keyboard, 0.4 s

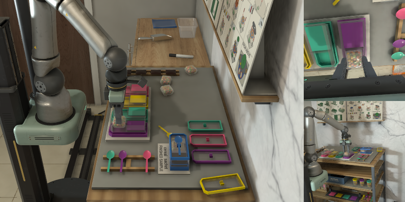R -118 714 1034, 0 100 0, -1 0 -100, 37. Base. Camera 799, 0 53 85, 100 0 0

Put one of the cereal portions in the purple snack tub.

> f2 z17
